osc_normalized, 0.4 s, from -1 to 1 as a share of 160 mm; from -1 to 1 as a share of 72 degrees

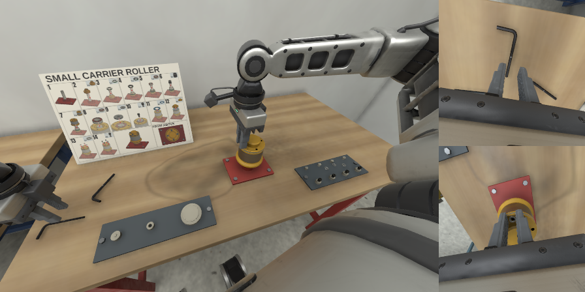R 362 -235 133, 0 0 -100, 98 -20 0, 15. L 425 259 48, 0 0 -100, 97 -26 0, 22. Base. Camera 113 -37 420, 64 -32 -70, -45 -89 0

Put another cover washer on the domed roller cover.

[-0.001, 0.000, 0.092, 0.000, 0.000, 0.000, 0.73, 0.000, 0.000, 0.000, 0.000, 0.000, 0.000, 0.61, 0.000, 0.000, 0.000]
